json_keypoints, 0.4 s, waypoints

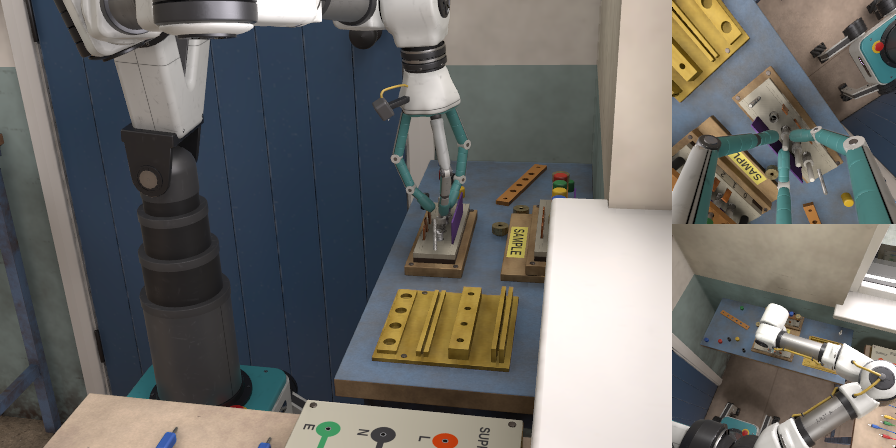R 492 -135 73, 8 5 -100, -38 92 1, 17, tips 0 -14 199, 13 7 199, -13 8 200. Base. Camera 668 -1287 569, -25 88 -41, 97 25 -7
{"arm": {"points": [482.3, -140.8, 192.8, 498.7, -152.1, 73.1, 484.7, -118.4, 73.6], "thumb": [0.0, -14.0, 199.4], "index": [12.6, 7.4, 199.5], "middle": [-13.4, 7.6, 200.1]}, "base": [0.0, 0.0, 0.000]}

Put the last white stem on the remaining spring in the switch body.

{"arm": {"points": [483.9, -142.8, 207.7, 500.7, -155.1, 88.1, 486.4, -120.6, 88.3], "thumb": [0.0, -15.2, 199.5], "index": [12.8, 7.3, 199.4], "middle": [-13.6, 7.6, 200.0]}, "base": [0.1, 0.4, 0.000]}
